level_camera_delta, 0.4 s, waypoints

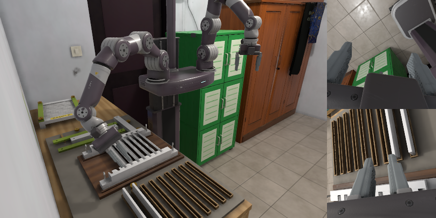R -150 453 590, 62 70 -34, -74 40 -54, 24. L 441 238 1084, 0 100 0, -99 0 16, 94. Base. Camera 592, -1 39 92, 100 2 0

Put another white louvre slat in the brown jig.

R603512371474501535500 L500500499500500500500 B500500500
